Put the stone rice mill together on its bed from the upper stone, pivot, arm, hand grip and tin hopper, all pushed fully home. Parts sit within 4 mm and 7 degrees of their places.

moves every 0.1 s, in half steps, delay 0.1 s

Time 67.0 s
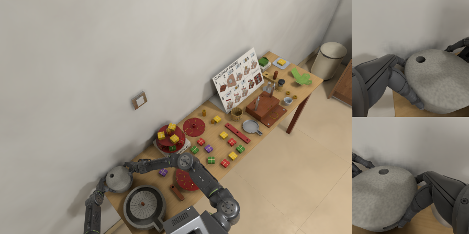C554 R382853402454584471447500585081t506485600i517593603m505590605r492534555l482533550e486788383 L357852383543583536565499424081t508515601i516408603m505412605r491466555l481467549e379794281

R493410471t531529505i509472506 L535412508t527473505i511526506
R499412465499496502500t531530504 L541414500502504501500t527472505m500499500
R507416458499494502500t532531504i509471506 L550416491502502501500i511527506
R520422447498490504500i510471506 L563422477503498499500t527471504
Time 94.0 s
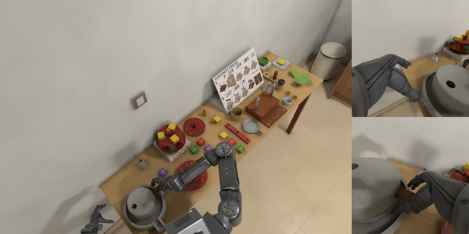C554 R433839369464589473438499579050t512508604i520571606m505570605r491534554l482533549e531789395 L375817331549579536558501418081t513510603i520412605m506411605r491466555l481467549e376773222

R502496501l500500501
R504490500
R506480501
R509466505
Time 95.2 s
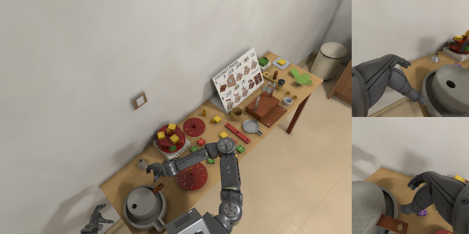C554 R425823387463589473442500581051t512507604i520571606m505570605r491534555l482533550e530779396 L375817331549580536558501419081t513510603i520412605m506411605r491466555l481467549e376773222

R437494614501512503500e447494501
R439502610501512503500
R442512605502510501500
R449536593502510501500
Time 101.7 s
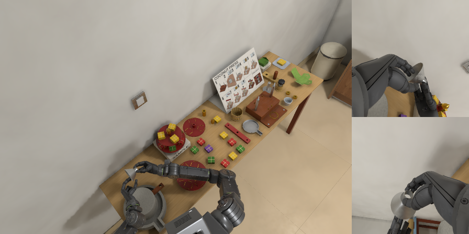C554 R413799383425455451437526573018t513523604i521552606m505554605r492535547l482535543e531830375 L410797368528514595595486474022t513479605i520445606m506444606r492466555l482467550e379809263

L504502509t500495500i500506500m500506500e511520513
Lt500495500i500506500m500506500
L500498500t500494500i500507500m500506500
Lt500494500i500507500m500506500
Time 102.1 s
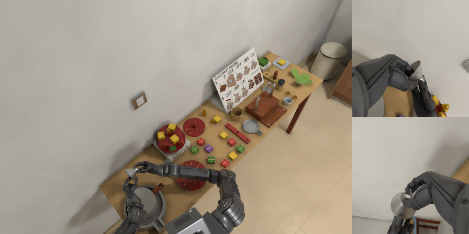C554 R413799383425455451437526573018t513523604i521552606m505554605r492535547l482535543e531831375 L410797370527514595596486475009t513473605i520452606m506452606r492466555l482468550e380812265

Lt500494499m500506499
Rt502515496i497489496m500493497r500501500 Lt500494499
Lt500497499i499504499m499502499
Lt500491497i498506498m499504498r500500499l500500499
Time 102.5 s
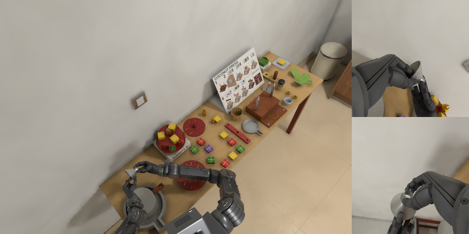C554 R413799383425455451437526573018t513523604i520552606m505554604r492536547l482535543e532830375 L410797370527514595596486475000t513469605i520456606m506456606r492466555l482467550e380812265

Lt501486495i498509497m499507497r500500497l501500498
Lt501484494i498509496m499508496
Ll501499498
Lr500500498l501500498
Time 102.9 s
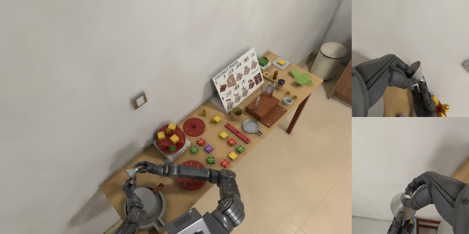C554 R413799383425455451437526573018t513522604i519552606m505554604r492536547l482535543e532830375 L410797370527514595596486475000t513468605i521458606m505457605r492466553l483467549e380812265

Rt501512497i499492498m500496499 Lm500506496r500500498
Rt500504499i500497499m500499499 Lr500500498l500500498
Rt500499500i500501500m500501500
Rt500499500m500501500 Lr500500498l500500498
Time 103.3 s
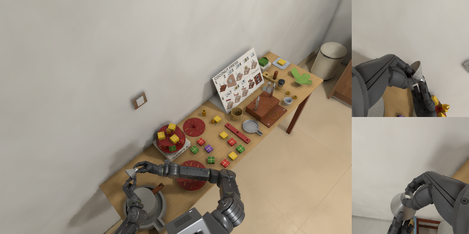C554 R413799383425455451437526573020t513521604i520552606m505554604r492536547l482535543e532830375 L410797370527514595596486475000t513468605i521458605m505457605r492466551l483467546e380812265

Rt500499500i499502500m500502500
Rt500498500i500502500m500502500
Rt500495500i500507500m500506500r500499501l500500501 Lr500499498l500499499
Rt500489500i500513500m500511501r500499504l500499503
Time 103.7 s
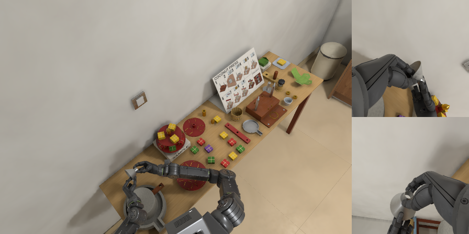C554 R413799383425455451437526573024t513519604i520555606m505557604r492536547l482535543e531831375 L410797370527514595596486475000t513468604i521458605m505457605r492466549l482467545e380812265

Rt500486500i500517500m500515501r500499503
Rt500491500r500499505l501499504
Ri500506499r500499504l501499503
Rr500499504l501499503 Lt502485494r499499499l500499499
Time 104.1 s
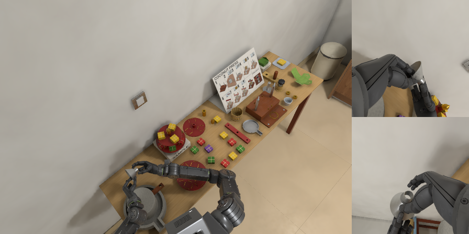C554 R413799383425455451437526573053t513506605i520572606m506572605r492534552l482533547e531831375 L410797370527514595596486475000t513468604i521458605m505457605r492466548l482466544e380812265

Rr500500502
R503498499
R504498500r500500501l500500501
R511498506
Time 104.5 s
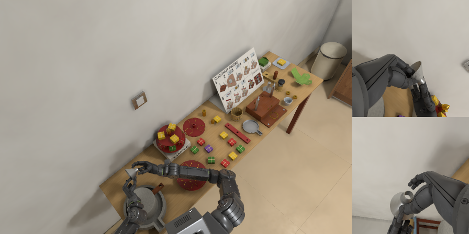C554 R413799383425455451437526573054t513506605i520573605m506573605r492534555l482532549e532830375 L410797370527514595596486475000t513468604i521458605m505457605r491465547l482465543e380812265

R517500511
R528500520 L500498496
R536502526504498497500 L497498494e505512491
R540504527512496491500 L490500485501502503500e504514480
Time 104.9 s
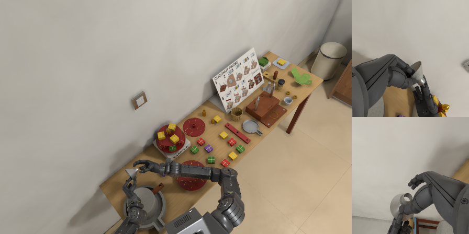C554 R416799385425455451437526573054t513506605i520573605m506573605r492534556l482532550e537825379 L410797370527514595596486475000t513468604i521458605m505457605r491465547l482465543e380812264

R542508523522494485500 L485500478501504507500e499510468
R539514512535492474500 L482504470499510518500e490496451
R536518506543490467500 L483504465497516530500e484480439
R533520498549488461500 L484510462497524544500e479466427
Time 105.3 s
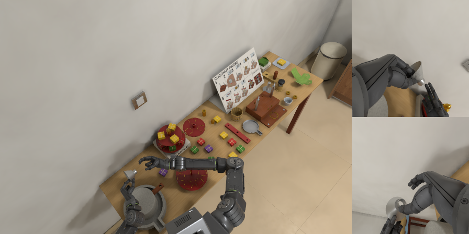C554 R423802389423472443437522574054t513506605i520573605m505573605r492534556l482532550e546806388 L408798366530516594595492471000t513468604i521458605m505457605r491465547l482465543e379812256

R532522495553488458500 L490512460495530554500
R532522495556488456500 L492514457494532561500
R531522494556488456500 L494514458493534562500
R531522494556486456500 L494516458493534562500
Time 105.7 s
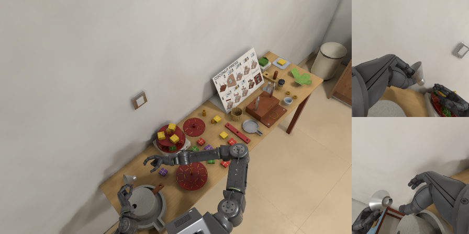C554 R428807388426512434436513575054t513506605i520573605m505573605r492534556l482532550e548780393 L406800359538531587586522454000t513468604i521458605m505457605r491465547l482465543e376804242

R530524491556486456500 L495516459493534562500
R529524493556488456500 L495516459493534562500
R527522492554488459500 L497514460494534561500
R522516494547490464500e465410481 L497512464494530552500
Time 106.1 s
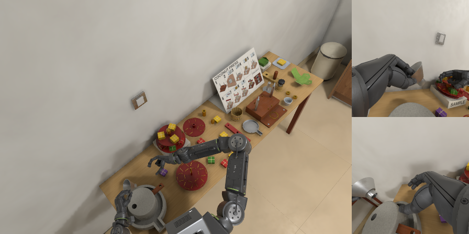C554 R434813387439552440433505574054t513506605i520573605m505573605r492534556l482532550e544757391 L405804351540551576560549437000t513468604i521458605m505457605r491465547l482465543e375795232

R517514494536492472500e475444487 L498510470496524545500
R516514493528492474500e480466491 L498510474496522541500
R513512493523492479500 L499510472497524544500
R510510494520494484500 L499512468494528552500
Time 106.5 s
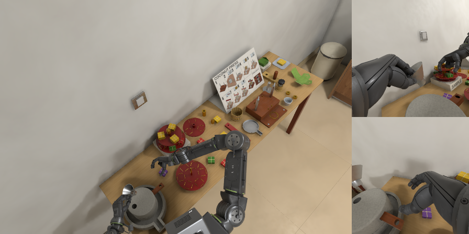C554 R438816387453574452430501571054t513506605i520573605m505573605r492534556l482532550e541749389 L404807346534564569533561428000t513468604i521458605m505457605r491465547l482465543e375788227

R506506494515496490500 L500516463494530556500
L500518463493532558500t503485494i497509497m499507497r500499500
L500524466494528549500
L498528474494522540500
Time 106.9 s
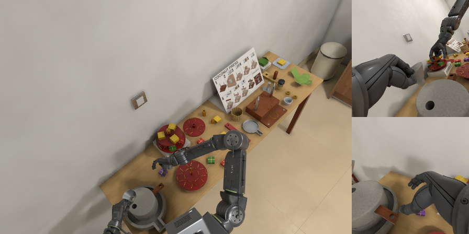C554 R439818386458580457428500569054t513506605i520573605m505573605r492534556l482532550e540748388 L403810339522576561497563423000t513467604i521458606m505456606r491464547l482465543e375777223

L501534482497514526500
L502536492499508515500
L502532496
L501522498
